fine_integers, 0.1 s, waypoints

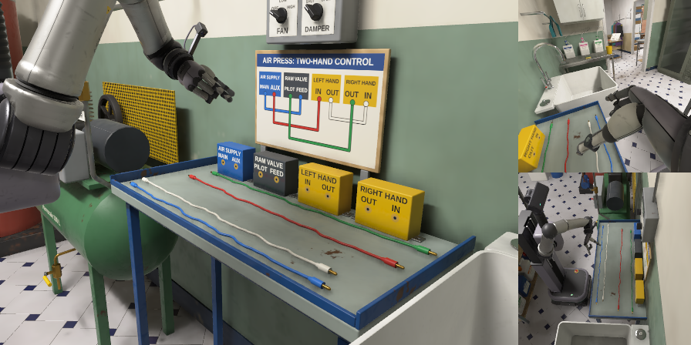R 424 -158 312, 65 -51 -56, -63 -78 -2, 60, tips 13 -11 103, 13 88 104, 5 37 62, -8 34 55. Base. Camera -46 -823 386, 61 74 -27, 77 -64 1
42428,-15806,31183,23978,-8608,12763,6014,1270,-1060,10321,1336,8775,10434,491,3654,6244,-850,3382,5528,0,0,0

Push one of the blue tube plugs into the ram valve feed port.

42414,-15762,31202,23957,-8594,12757,6014,1251,-1032,10330,1376,8897,10428,475,3621,6288,-848,3383,5517,2493,-610,433
